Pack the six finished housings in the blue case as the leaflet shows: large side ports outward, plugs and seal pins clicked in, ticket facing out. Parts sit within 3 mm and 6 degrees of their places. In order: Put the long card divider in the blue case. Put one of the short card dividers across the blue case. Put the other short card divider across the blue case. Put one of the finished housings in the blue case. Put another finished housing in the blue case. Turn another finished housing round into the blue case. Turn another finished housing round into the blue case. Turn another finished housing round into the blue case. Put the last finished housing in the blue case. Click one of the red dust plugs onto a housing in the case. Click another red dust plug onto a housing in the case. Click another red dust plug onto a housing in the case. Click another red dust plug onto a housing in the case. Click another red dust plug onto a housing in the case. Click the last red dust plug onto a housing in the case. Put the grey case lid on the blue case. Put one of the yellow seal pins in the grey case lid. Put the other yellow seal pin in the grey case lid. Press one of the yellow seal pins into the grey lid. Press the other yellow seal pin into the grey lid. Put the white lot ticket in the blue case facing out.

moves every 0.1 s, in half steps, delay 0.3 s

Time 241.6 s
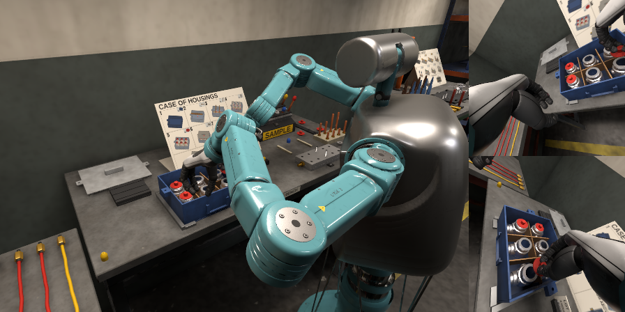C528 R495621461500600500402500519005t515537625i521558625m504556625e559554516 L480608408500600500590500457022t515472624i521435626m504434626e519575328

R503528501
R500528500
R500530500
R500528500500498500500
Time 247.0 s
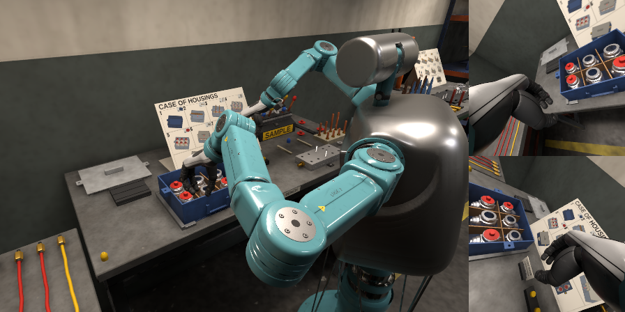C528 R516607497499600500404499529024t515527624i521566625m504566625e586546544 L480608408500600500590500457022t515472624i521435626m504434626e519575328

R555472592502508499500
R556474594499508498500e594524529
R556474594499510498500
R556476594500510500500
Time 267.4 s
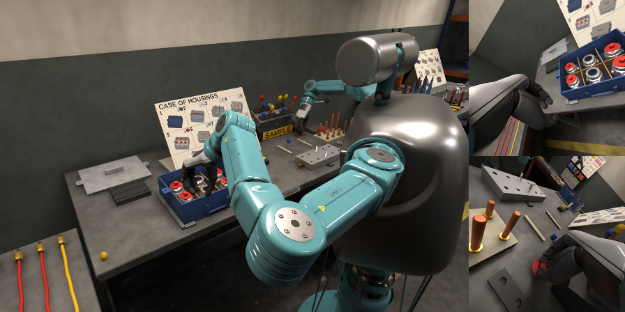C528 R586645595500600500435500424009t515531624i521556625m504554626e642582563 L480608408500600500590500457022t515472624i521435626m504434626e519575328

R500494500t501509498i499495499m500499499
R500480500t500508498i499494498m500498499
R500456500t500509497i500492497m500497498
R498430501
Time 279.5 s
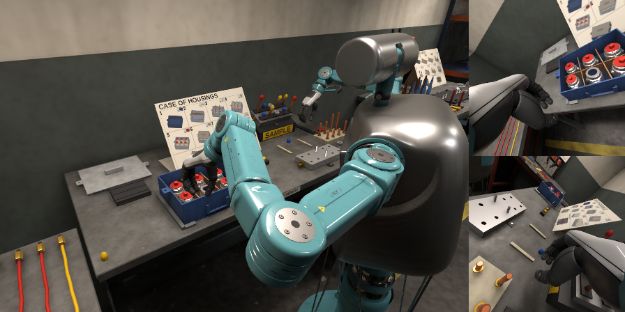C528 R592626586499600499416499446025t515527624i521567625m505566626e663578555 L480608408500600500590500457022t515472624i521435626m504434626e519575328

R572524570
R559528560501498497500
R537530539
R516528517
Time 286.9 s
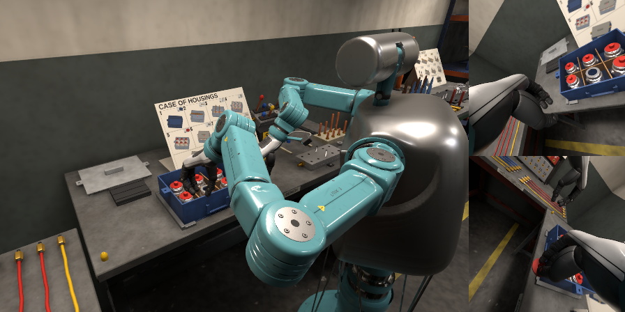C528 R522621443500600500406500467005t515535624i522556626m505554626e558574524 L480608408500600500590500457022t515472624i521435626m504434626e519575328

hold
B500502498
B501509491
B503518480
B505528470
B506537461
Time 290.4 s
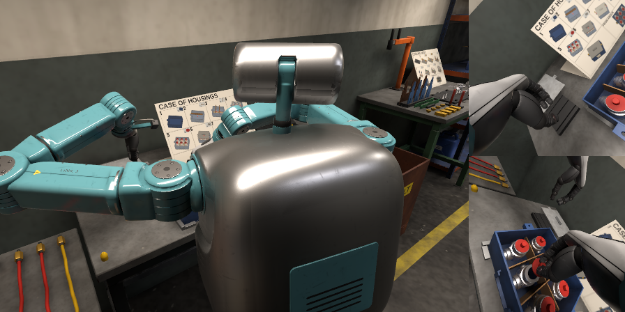C528 R478622450500600501410499543005t516535624i521557626m505553625e562575481 L423608452500600500534500406022t515472624i521435626m504434626e395575367

hold
hold
hold
R501510497
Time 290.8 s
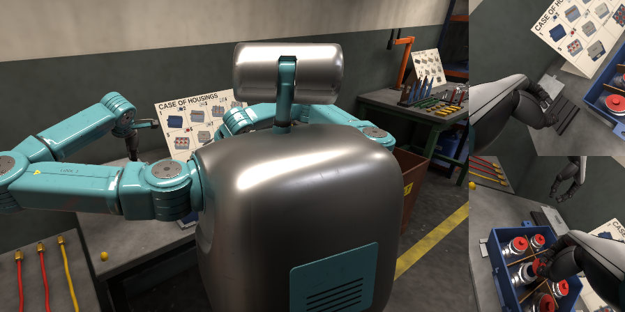C528 R479623451500600500409499543005t516535624i520556626m505553625e562576481 L423608452500600500534500406022t515472624i521435626m504434626e395575367

R501522497498502501500
R501528497
R500530500
R500530500
R500530500
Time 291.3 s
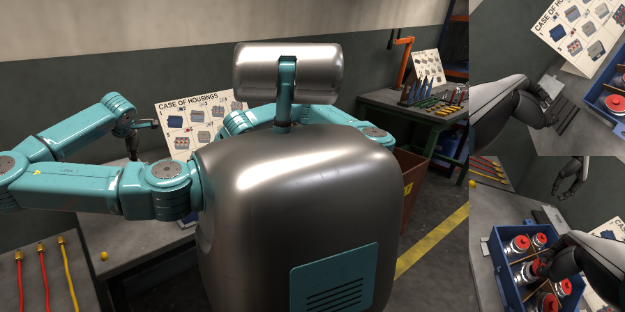C528 R479626450499600500410500543005t516535624i520556626m505553625e562577481 L423608452500600500534500406022t515472624i521435626m504434626e395575367

R499526498
R502528499
R502528499i500490496m500496498
R500526500
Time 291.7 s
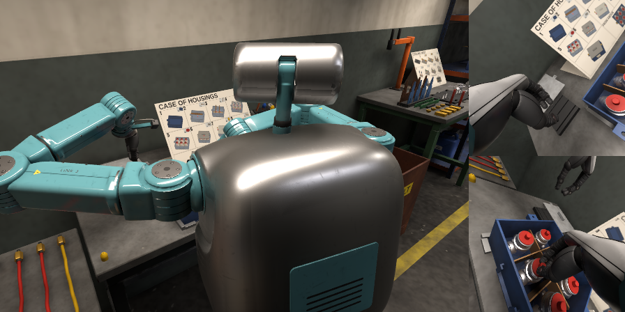C528 R479631450499600500410499543005t516535624i520556625m505553625e562581481 L423607452500600500534500406022t515472624i521435626m504434626e395575367

R500518500
R500510500
R500500500
R499492498
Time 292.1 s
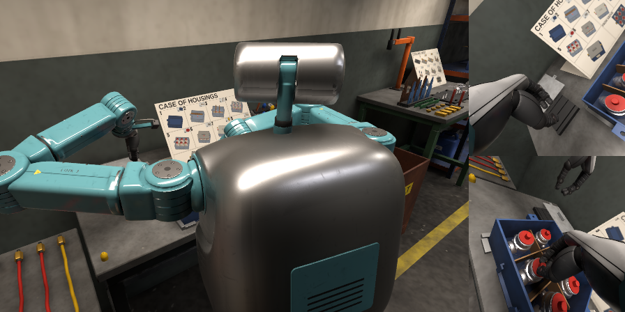C528 R479631450499600500410499543004t516535624i521556625m504553625e563582481 L423608452500600500534500406022t515472624i521435626m504434626e395575367

R499492498e497486499
hold
hold
R500498500
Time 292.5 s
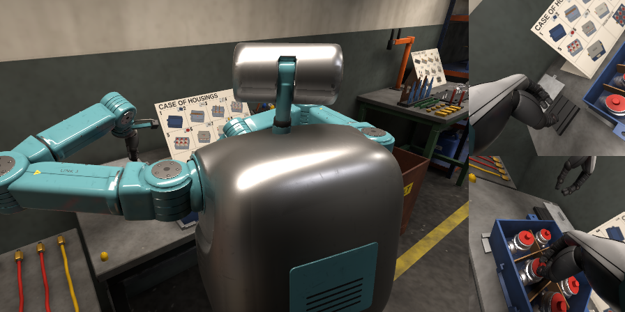C528 R479630450499600500410500543004t516535624i521556625m504553625e562580481 L423608452500600500534500406022t515472624i521435626m504434626e395575367

hold
hold
hold
R501504502 L491504510500498500500t500503500i500497500m500497500
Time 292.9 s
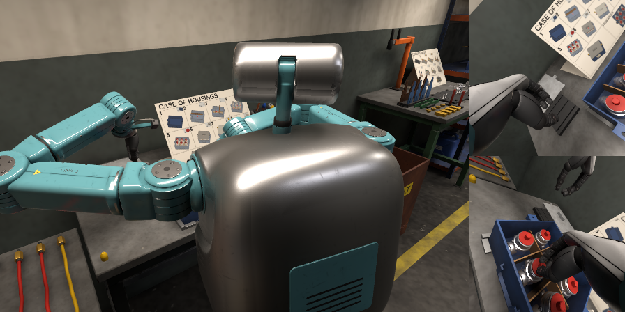C528 R479630450499600500410500543004t516535624i521556625m504553625e562580481 L423608452500600500534500406022t515472624i521435626m504434626e395575367

R502508504502498499500t501512496i499492497m500497498 L480506521500496500500
Rt500504499i500497499m500499499 L466512538500494500500
Rt500499500i500501500m500501500 L455516553500492500500
Ri500501500m500501500 L443522566500490500500
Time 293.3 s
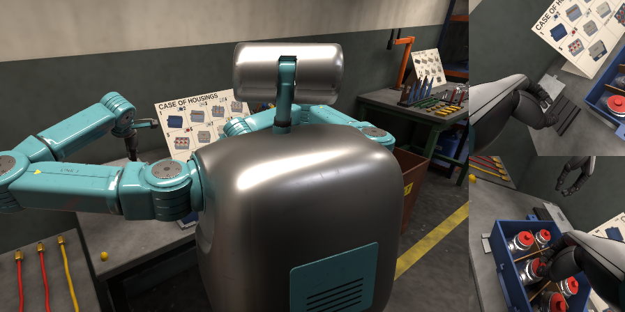C528 R479631450499600500410499543005t516535624i521556625m504553625e562580481 L421608454500600500536500407026t515474624i521433626m504432626e395575368

Rt500498500i500502500m500502500 L435526574500488500500
Rt500498500i500502500m500503500 L434530577500488500500
R500498500t500494500i500506500m500508500 L432530577503488501500e510504556
R500486500t500492500i500507500m500512500 L432532577503488501500
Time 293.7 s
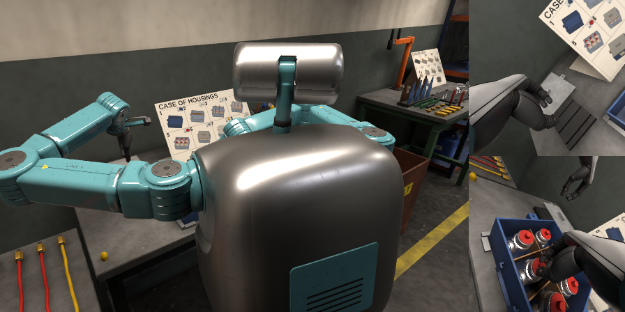C528 R479631451500600501410499543008t516533624i521558626m504554625e562580481 L411612465500600499541499409028t515475624i521432626m504431626e395576374

R501470502500502500500t500495500m500509500 L432532577503488501500
R518456517500506500500t500499500m500504500 L435538574501488502500
R537450537500512500500 L436544571501488502500
R559454556500518500500 L448548562501488502500
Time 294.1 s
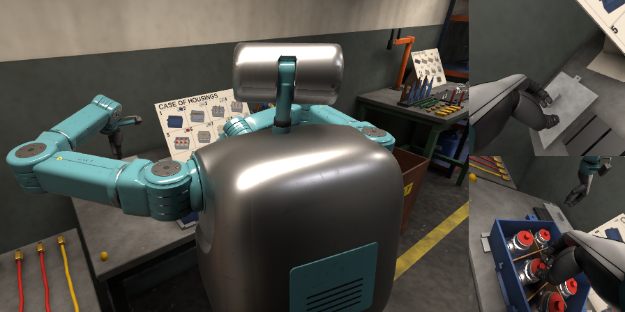C528 R479629451500600501410500543021t516527624i522564626m504563625e562580481 L397618481501600499549499413028t515475624i521432626m504431626e397577386

R573464567497522499500 L459550549503492501500
R581472573497524499500i500499500e595482506 L475544530503496501500
R585476571500524500500e600484500 L490534513
R590480567502524499500e597490493 L497518503
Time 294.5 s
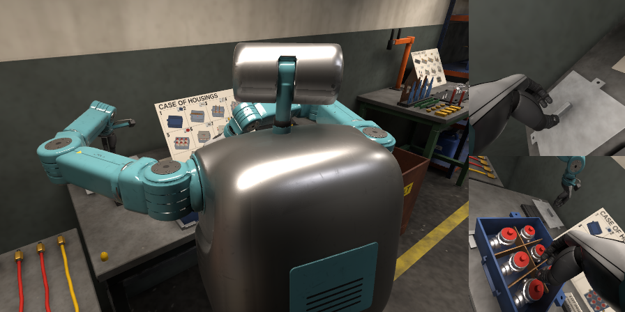C528 R490619461500600500415500553023t516528624i522566626m504565625e576574484 L384629496501600499556499417028t515475624i521432626m504431626e404582403

R591482564501524497500e594494488 L500506500
R593484564499524498500e596498480
R592484562500524500500e595498474
R595486558500526500500
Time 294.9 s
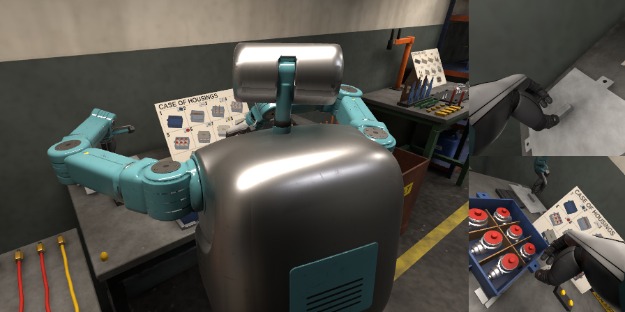C528 R506615474499600500425499566023t516528624i522565626m504565625e592572484 L383633498501600500556499417028t515475624i521432626m504431626e405584405

R596486556499526498500
R599486552499524498500
R601488552499524498500
R604490548502526499500
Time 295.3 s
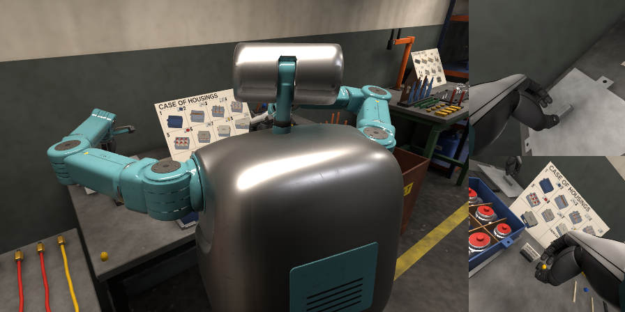C528 R526611487499600500438500578022t516528624i522565626m504565625e612572478 L383634498500600500556500417028t515475624i521432626m504431626e405584405

R602490545502526499500e572504445
R596490539499522498500e561500447
R585492533499520498500
R564494524499516498500
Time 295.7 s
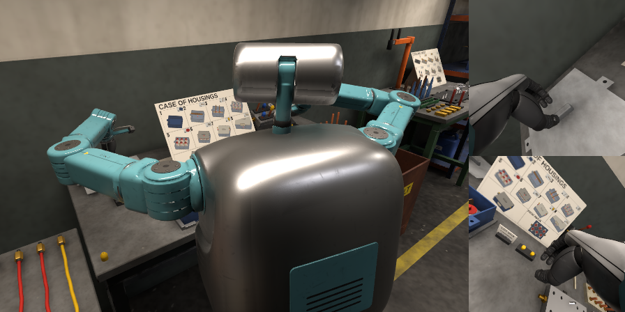C528 R547609498500600500453499588022t516528624i522565626m504565625e629574469 L383633498500600500556500417028t515475624i521432626m504431626e405584405

R543496515500510500500
R522498506
hold
hold
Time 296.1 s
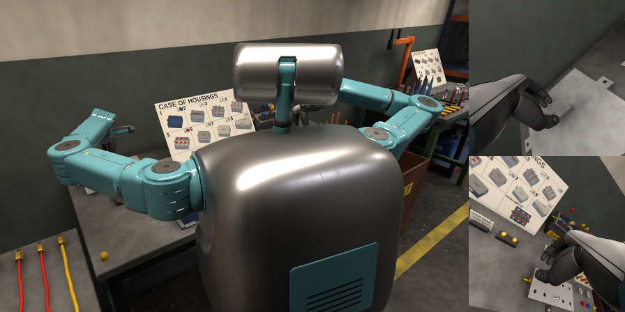C528 R563607504500600500465500594022t516528624i522565626m504565625e640574459 L383633498500600500556500417028t515475624i521432626m504431626e405584405

hold
hold
R485502495t500498500i500503500m500503501
R468502489t500492500i500509500m500509501
R440504481t500487500i500514500m500514500
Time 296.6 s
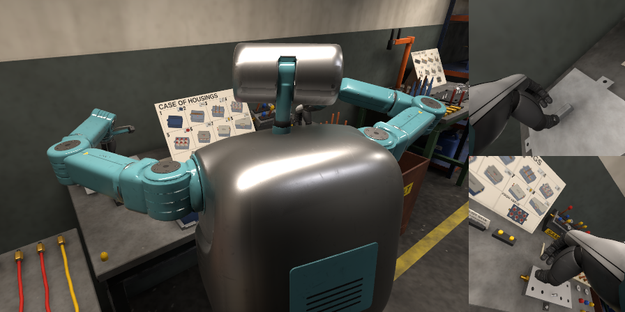C528 R565607504500600500466500594022t516528624i522565626m504565625e641575457 L383633498500600500556500417028t515475624i521432626m504431626e405584405

R419506475500498500500
R401508469502496499500e424484563
R392510464m500502500e408482566
R390510463500496500500e398482561
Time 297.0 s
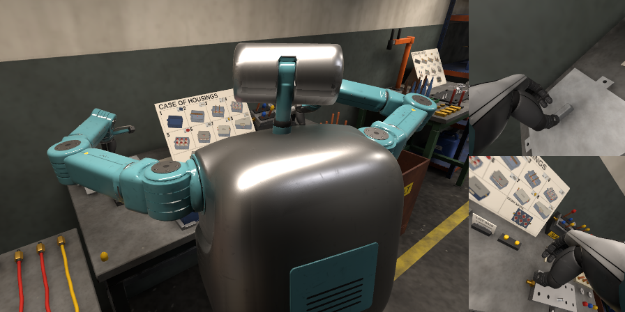C528 R556608501500600500465500594041t515519624i522575626m504575625e637574462 L383633498500600500556500417028t515475624i521432626m504431626e405584405

R388512464
R389514465500496500500
R390514463
R390516463
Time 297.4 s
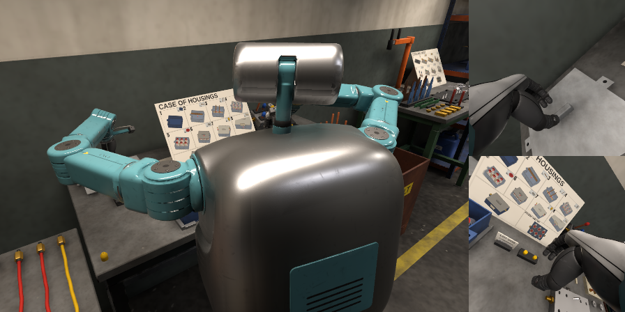C528 R531610493500600500463500593050t516515624i522579626m504579625e613570478 L383633498500600500556500417028t515475624i521432626m504431626e405584405

R391518465500496500500e383498515
R392522464e386500506
R395526465501496502500e391506497
R403534468e399518491
